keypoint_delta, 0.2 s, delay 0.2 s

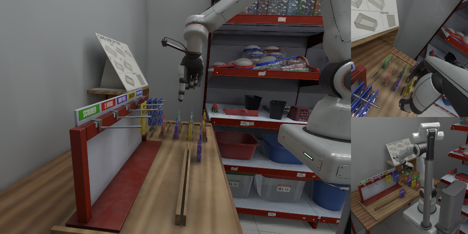R 33 114 879, -11 99 0, 9 1 100, 48, tips 21 18 176, 21 114 178, 9 62 105, -14 57 93, -30 55 84. Base. Camera 356, 1 24 97, 100 -4 0

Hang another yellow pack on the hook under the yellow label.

R547558558509502506508500497t500500500i500500500m500500500r500500499l500500500 B500500500
